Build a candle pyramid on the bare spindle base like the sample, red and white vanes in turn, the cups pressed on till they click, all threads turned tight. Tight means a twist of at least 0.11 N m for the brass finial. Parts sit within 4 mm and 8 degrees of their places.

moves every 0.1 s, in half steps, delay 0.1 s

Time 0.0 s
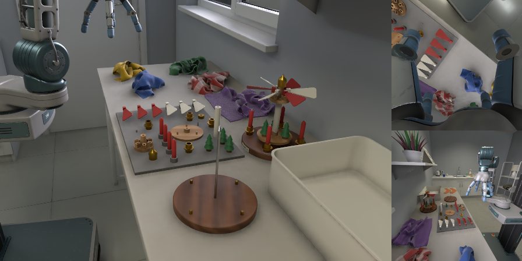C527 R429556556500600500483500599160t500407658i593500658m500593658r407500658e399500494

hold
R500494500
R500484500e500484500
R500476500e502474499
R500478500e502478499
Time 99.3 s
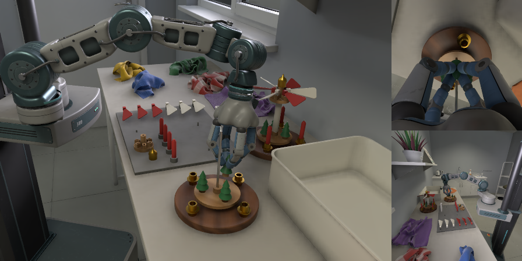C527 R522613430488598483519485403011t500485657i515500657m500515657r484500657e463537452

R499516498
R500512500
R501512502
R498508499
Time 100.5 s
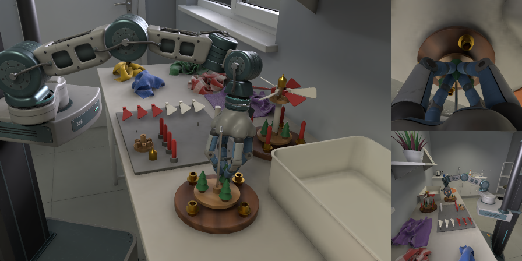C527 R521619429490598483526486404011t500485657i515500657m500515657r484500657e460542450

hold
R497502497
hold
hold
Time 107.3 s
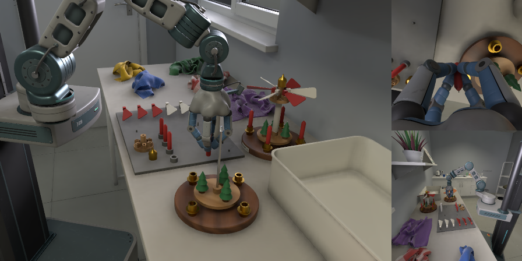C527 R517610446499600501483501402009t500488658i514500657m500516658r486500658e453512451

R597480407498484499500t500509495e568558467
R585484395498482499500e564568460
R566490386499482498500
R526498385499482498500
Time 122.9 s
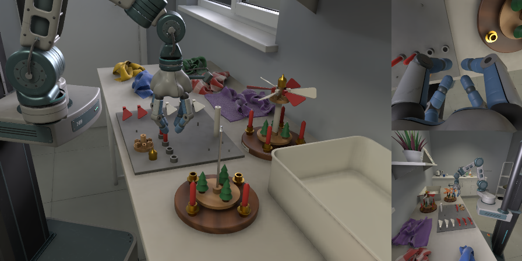C527 R484603466500600499440500420030t500475657i525500657m500524658r476500657e424498455

R476512625502488501500
R478518616501488502500e518508536
R484528585500490500500
R488534553502494499500
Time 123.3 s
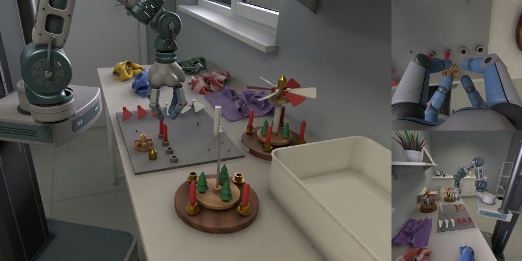C527 R479607489500600499446499416030t500475657i525500657m500524658r476500657e428499463

R497526526
hold
R499500498
hold
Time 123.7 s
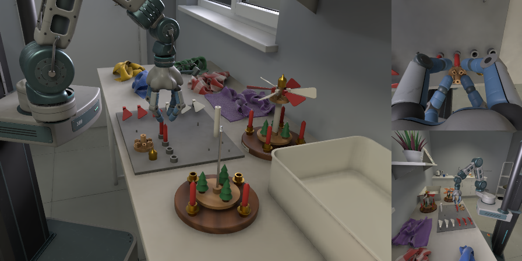C527 R479610493500600500447500415030t500475657i525500657m500524658r476500657e430500465

hold
R500500500
R500512500
R500536500
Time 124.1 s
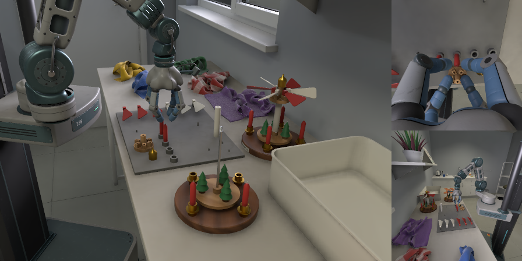C527 R479610493500600500447500415030t500475657i525500657m500524658r476500657e430500465

R500556500
R500564500
R500558500
R500544500
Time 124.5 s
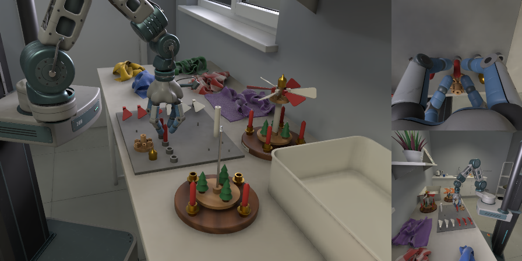C527 R479624493500600500447500415030t500475657i525500657m500524658r476500657e438504470

R500528500
hold
R500502500
hold
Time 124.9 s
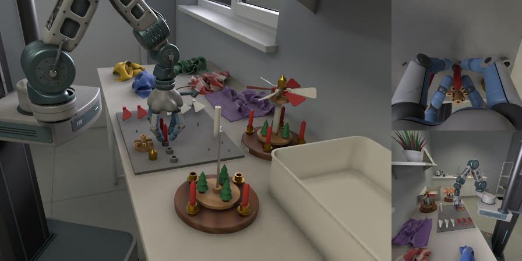C527 R479627493500600500447500415030t500475657i525500657m500524658r476500657e440505471

hold
Rt500505500i496500500m500495500r504500500
R500502500
Rt500505500i496500500m500494500r504500500
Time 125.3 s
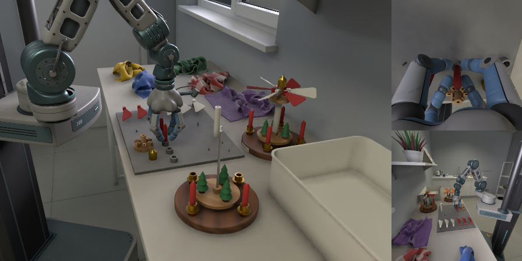C527 R479628493500600500447500415023t500479658i522500657m500521658r478500657e440505471

Rt500505500i496500500m500494500r504500500
Rt500505500i496500500m500494500r504500500
Rt500505500i496500500m500494500r504500500
Rt500505500i496500500m500494500r505500500
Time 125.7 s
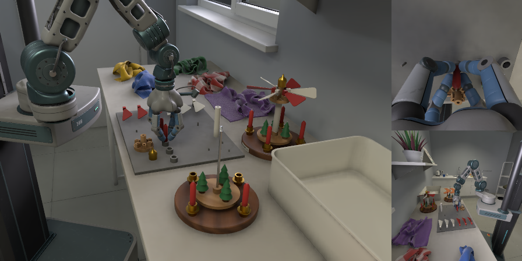C527 R479628493500600500447500415012t500484658i518500657m500515658r483500657e440505471

Rt500500499i496500500m500499499r505500500
Rt500500499i496500500r505500500
Rt500503499i499500500m500496498r501500500
R500498500t500506498i496500497m500490496r505500497
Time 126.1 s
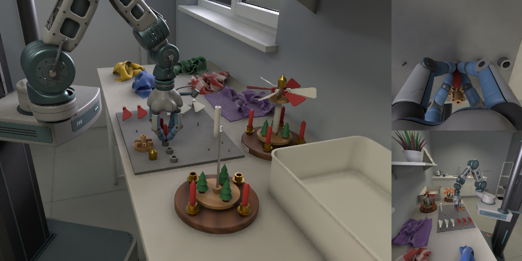C527 R479628493500600500447500415012t500484657i515500658m500515658r485500658e440505471

R499482498t500509496i491500494m500486494r509500494
R505462495t500510496i488500494m500484493r512500493
R524452475t500509496
R546452450500498500500
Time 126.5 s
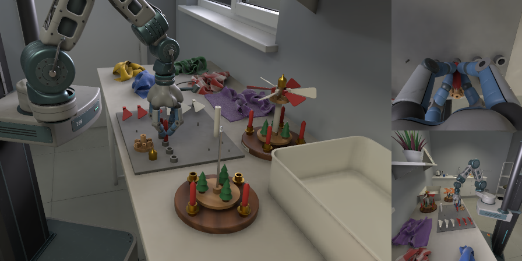C527 R481621491500600500447500415008t500486658i514500657m500514659r486500657e437503468

R565462428
R577470418500496500500m500485492
R582478413500496500500
R581482411500496500500
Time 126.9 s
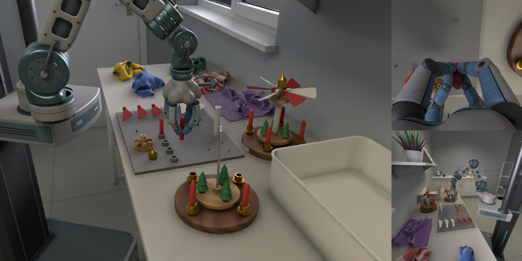C527 R497614474500600500450500414008t500486658i514500657m500514659r486500657e441504461

R579482412
R580482414498496499500
R582482413498496499500e545534469
R582484413499496498500
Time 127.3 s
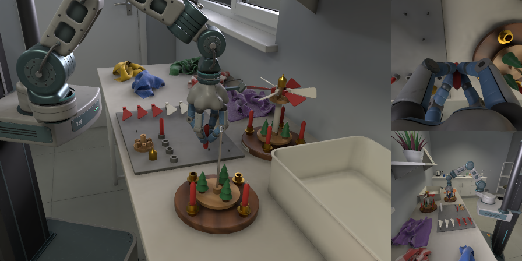C527 R514610455500600500452500412008t500486658i514500657m500514659r486500657e451510454

R575490411499496498500
R571498420
R554514439
R534526459499498498500
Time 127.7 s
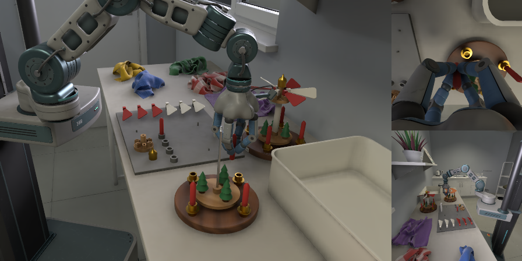C527 R529610438500600500454500411008t500486658i514500657m500514659r486500657e462519448

R516518481
R505506496
hold
hold
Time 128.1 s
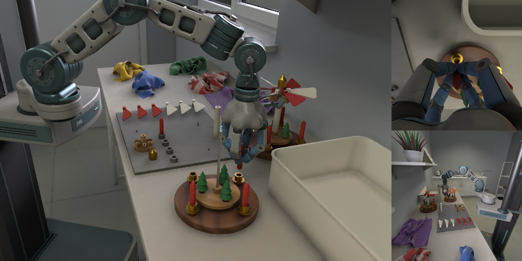C527 R531612435501600500455500411008t500486658i514500657m500514659r486500657e464521447

R500510500498500501500
R498520501
R498522501498500499500
R498518501
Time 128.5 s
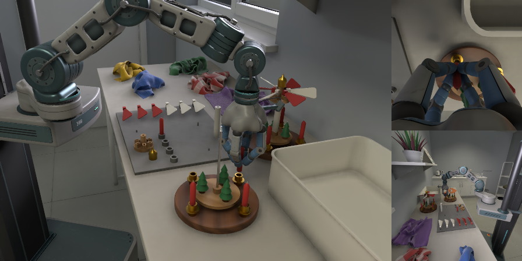C527 R531615435500600499455500411008t500486658i514500657m500514659r486500657e465522447

R500514500500500500500
R500514500
R500516500
R500514500
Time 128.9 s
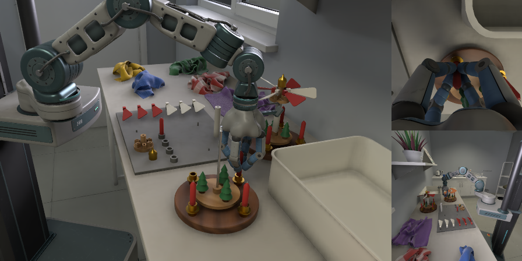C527 R531618435501600499455499411008t500486658i514500657m500514659r486500657e466523447

R500514500
R501512502
hold
hold
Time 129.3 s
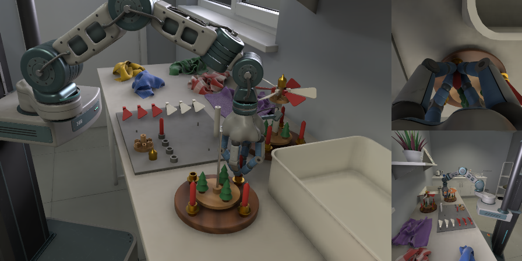C527 R531621435501600499455499411008t500486658i514500657m500514659r486500657e466524447

Rt500507497i492500496m500489494r508500496
R500500500t500502499i497500499m500496498r503500499
Rt500499500i501500500m500501500r499500500
Rt500497500i503500500m500503500r497500500
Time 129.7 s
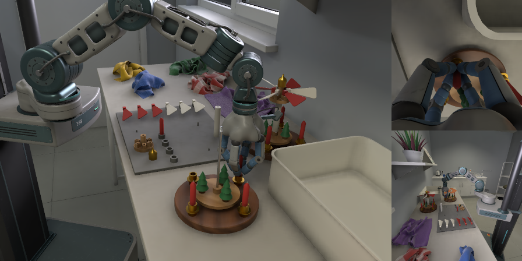C527 R531621435501600499455499411011t500485658i515500657m500515659r485500657e466524447

R500500500t500495500i505500500m500505500r495500500
Rt500489500i511500500m500512499r489500500
Rt500492500i507500500m500509499r492500500
Rm500505499
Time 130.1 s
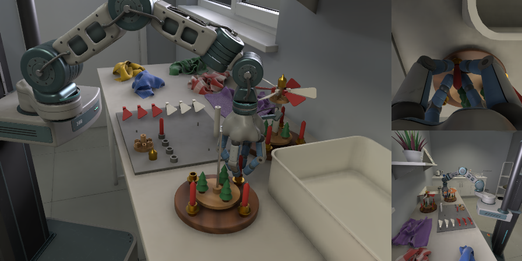C527 R531621435501600499455499411029t500476658i524500657m500524658r477500657e466524447

Rr499500500
R500494500
R500466500
R500438500
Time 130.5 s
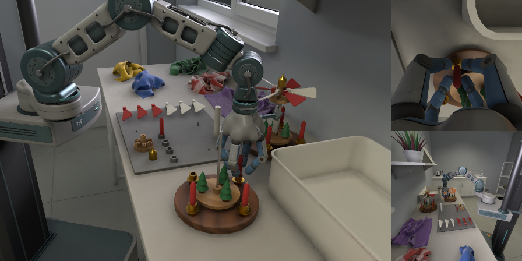C527 R531620435501600499455499411031t500475658i524500657m500525658r475500657e466524447

R499436502
R497450505
R492462515e483488505
R481470530
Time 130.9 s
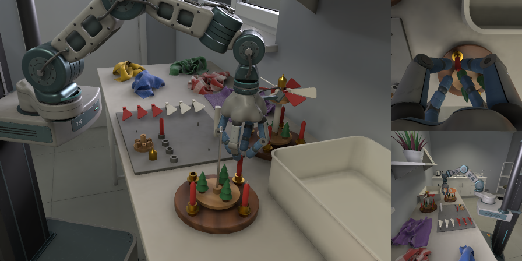C527 R530606437501600499455499411031t500475658i524500657m500525658r475500657e462518448

R462476556500498500500
R445484580
R430492592501498502500
R421498597
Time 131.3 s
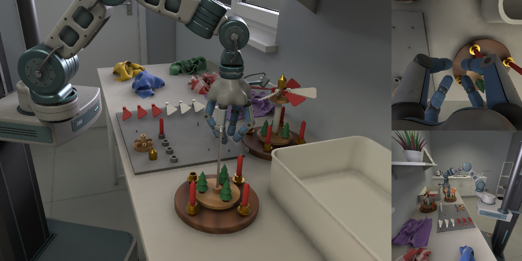C527 R519603452501600499456499410031t500475658i524500657m500525658r475500657e452510454

R420500599
R420500599502498501500
R419502597
R417504598
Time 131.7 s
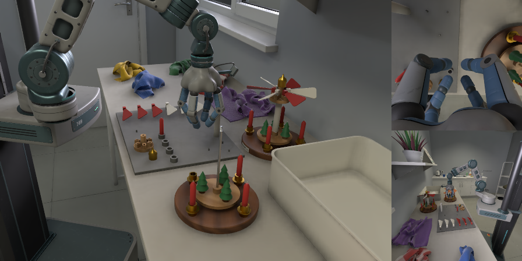C527 R501603474501600499457500410031t500475658i524500657m500525658r475500657e439502461

R418504600
R419504597501498502500
R422508594
R427516589
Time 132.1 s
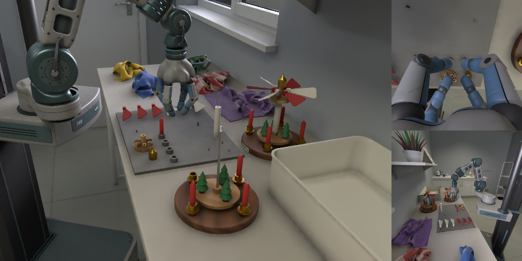C527 R484604495501600499458500409031t500475658i524500657m500525658r475500657e431499466

R444528567
R464534543e505508519
R484524519e507508510
Re503504503
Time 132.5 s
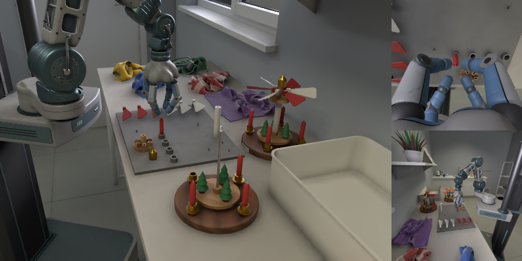C527 R475610505500600499458499409031t500475658i524500657m500525658r475500657e431499471

hold
hold
R500500500
R500504500
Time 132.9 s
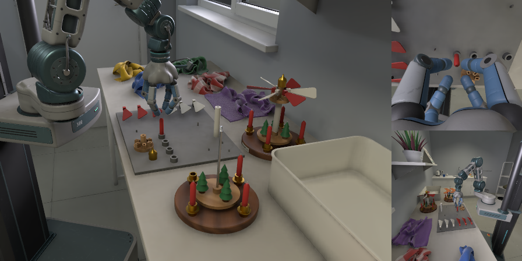C527 R475610505500600500458500409031t500475658i524500657m500525658r475500657e431499471

R500524500
R500546500
R500560500
R500562500
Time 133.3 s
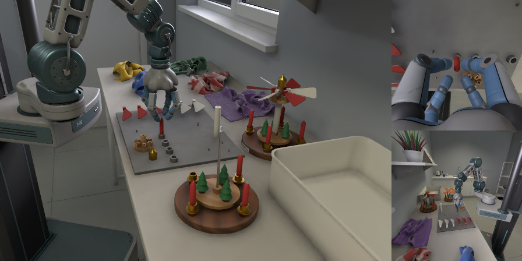C527 R475619505500600499458500409031t500475658i524500657m500525658r475500657e436502474

R500552500
R500538500
R499520498
hold
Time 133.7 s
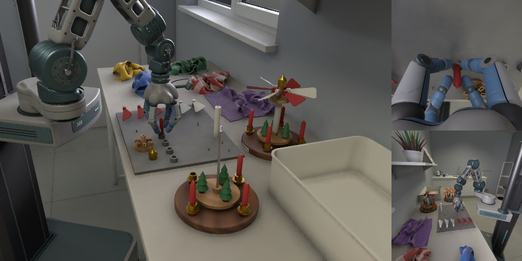C527 R475627505500600500458500409031t500475658i524500657m500525658r475500657e441505478

hold
hold
R500500500t500506500i495500500m500495500r505500500
R500502500
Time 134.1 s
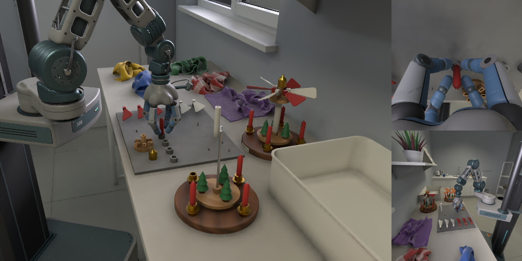C527 R475627505500600500458500409029t500476658i523500657m500524658r476500657e440505478

Rt500506500i495500500m500495500r505500500
Rt500506500i495500500m500494500r505500500
Rt500506500i495500500m500495500r505500500
Rt500506499i495500500m500494500r505500500
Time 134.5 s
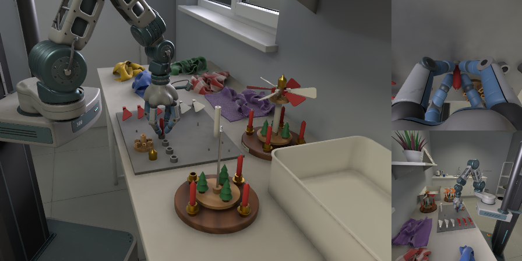C527 R475628505500600500458500409016t500483658i518500657m500518658r482500657e441505478

Rt500506499i495500500m500494500r505500500
Rt500501499i495500500m500499499r505500500
Rt500503498i496500498m500495497r504500498
R500502500t500506496i492500495m500490494r508500495
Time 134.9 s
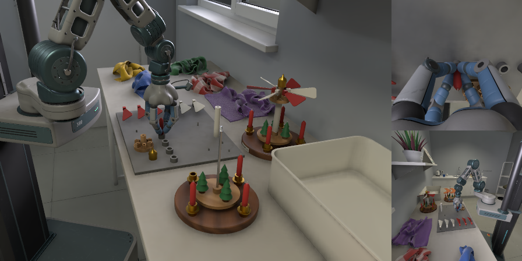C527 R475628505500600500458500409011t500486658i515500658m500516659r485500659e441505478

Rt500510495i488500492m500486492r512500492
Rt500509496i488500493m500486493r512500493
R500488500t500508496i489500494m500487494
R502470499
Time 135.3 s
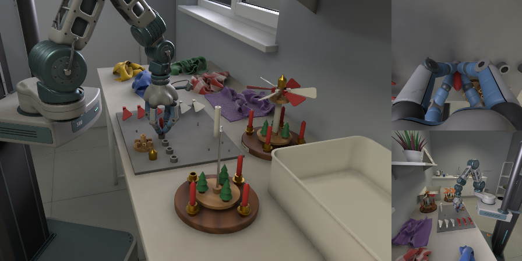C527 R475627505500600500458500409009t500487657i514500657m500515657r486500657e440505478

R508454477
R521448442
R533454410
R542464389
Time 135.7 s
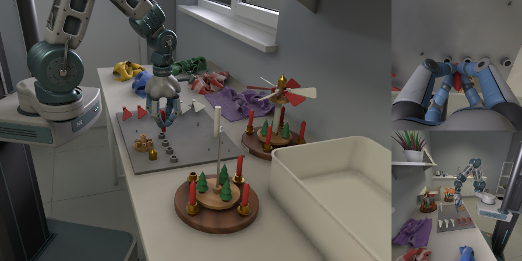C527 R479617494501600500458500409009t500487657i514500657m500515658r486500657e434501469

R545472378
R546476373500502500500
R546480373e500510448
R546480375
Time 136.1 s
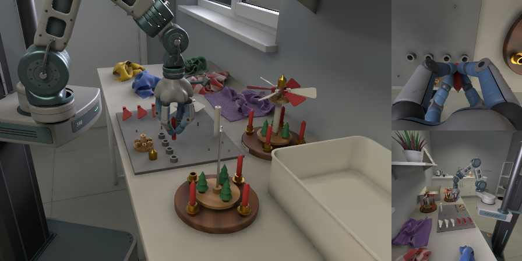C527 R489611467500600500457500410009t500487657i514500657m500515658r486500657e433501457

R544482376
R545488379498502499500
R540502396
R529520424
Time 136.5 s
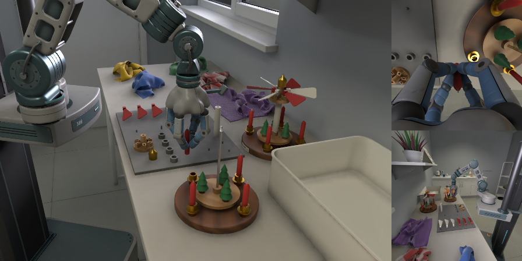C527 R498609441500600500456500410009t500487657i514500657m500515658r486500657e438505448

R517524456
R508514483
hold
hold
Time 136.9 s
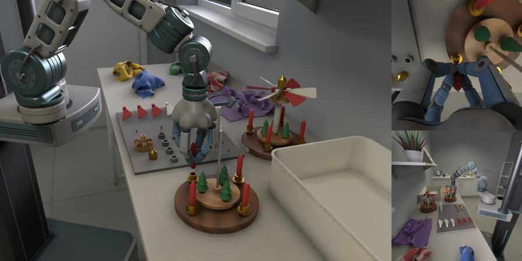C527 R501612435500600500456500410009t500487657i514500657m500515658r486500657e441507445

hold
R499510504497500503500
R499520504495500504500
R501522504
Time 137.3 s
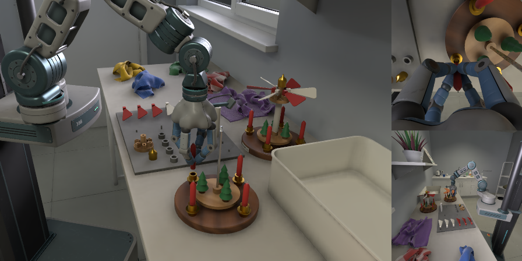C527 R501615436499600498456498410009t500487657i514500657m500515658r486500657e443508446

R500518500498500501500
R500516500
R501514502
R500514500
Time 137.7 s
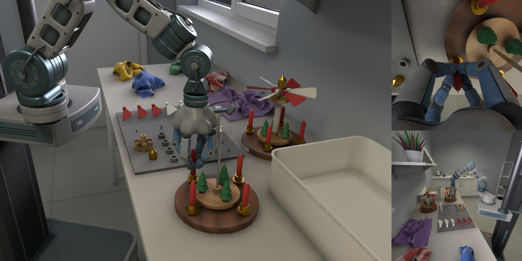C527 R501618436499600497456497410009t500487657i514500657m500515658r486500657e444509446

R498514501
R500514500
R500512500
hold
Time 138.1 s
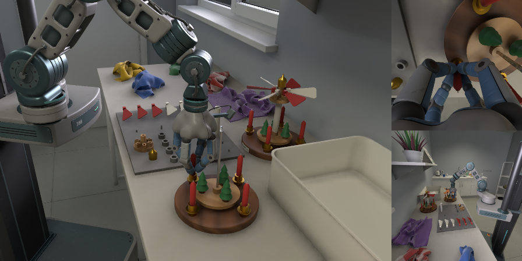C527 R501621436499600497456497410009t500487657i514500657m500515658r486500657e446510446

hold
Rt500505498i492500496m500490495r509500496
R500500500t500502500i497500499m500497499r503500499
Rt500499500i501500500m500501500r499500500
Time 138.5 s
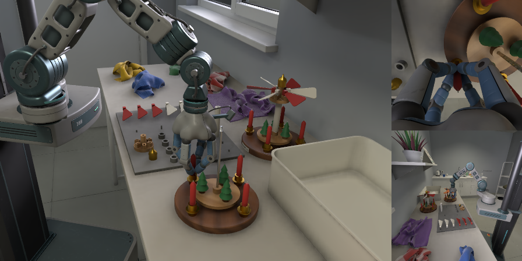C527 R501621436499600497456497410009t500487658i514500657m500515658r485500657e446510446

R500500500t500497500i503500500m500503500r497500500
Rt500495499i505500499m500505499r495500499
Rt500489499i511500499m500510499r490500499
Rt500491500i508500500m500507500r493500500
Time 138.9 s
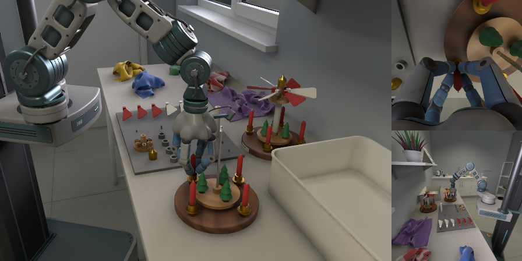C527 R501621436499600497456497410021t500481657i520500657m500521657r480500657e446510446

Ri505500501
R500494500t500496501i504500501m500504501r496500501
R500464500m500503500
R500436500t500498500
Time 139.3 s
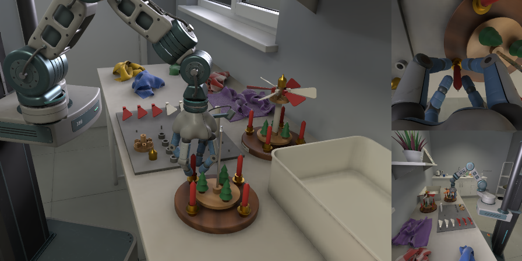C527 R501618436499600497456497410034t500474658i526500658m500527658r474500657e444509446

R501434502e468482503
R502448506501498502500r499500500
R503460518501496502500
R508466535500492500500
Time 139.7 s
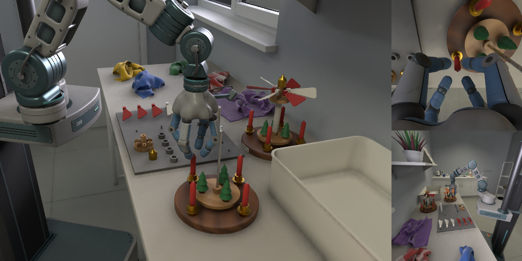C527 R501607437499600497457497410036t500473657i527500658m500527657r473500658e440506447

R517470568502484499500
R525474599502476499500
R531482618500470500500
R533486628500468500500
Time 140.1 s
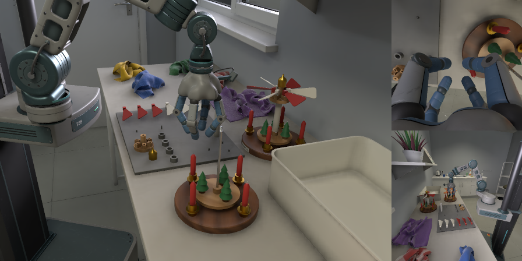C527 R505601454500600497470498405036t500473657i527500658m500527657r473500658e440504453

R532490630502468501500
R532492630502468501500
R534492630502468499500e538520554
R535494627502470499500e541522557
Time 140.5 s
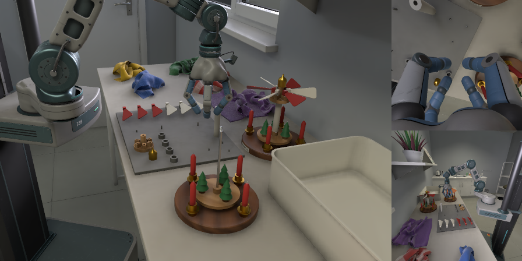C527 R513598486500600498497498400036t500473657i527500658m500527657r473500658e449506468

R537502618504472501500
R540510607504474499500
R533522574502482499500
R521526540500492500500
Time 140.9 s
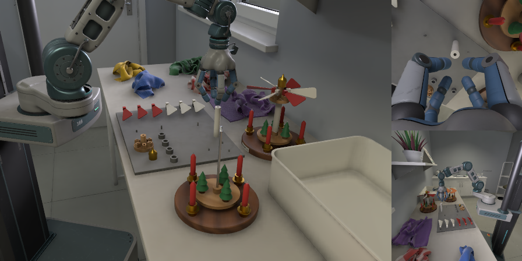C527 R521600508500600500516500401036t500473657i527500658m500527657r473500658e459511480

R511520516
hold
R499500498501500498500
hold
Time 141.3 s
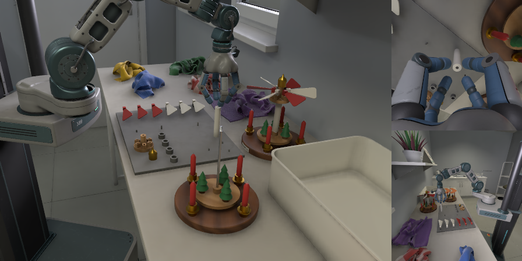C527 R522603510500600500516500401036t500473657i527500658m500527657r473500658e461513482

hold
R500528500
R499556498
R499562498
